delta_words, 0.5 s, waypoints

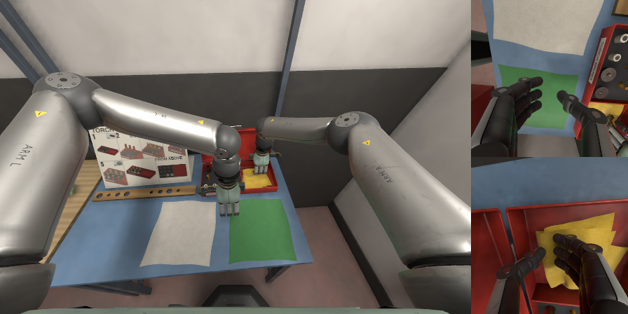R 122 644 548, 0 99 14, 9 14 -99, 11, tips 0 -15 145, 23 14 147, 0 14 146, -23 14 146. L -24 539 281, 0 100 0, -9 0 100, 24, tips 0 21 145, 23 -20 147, 0 -20 146, -23 -19 147. Base. Head 0 45. Camera 671, 0 71 70, 100 0 0

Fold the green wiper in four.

R right 3 up 48 near 14 tipaway 0 open 15t500492500i500507500m500508500r500507500 L right 4 down 10 near 8 tipaway 0 open 3t500502500i500499500m500499500r500499500 B500499500
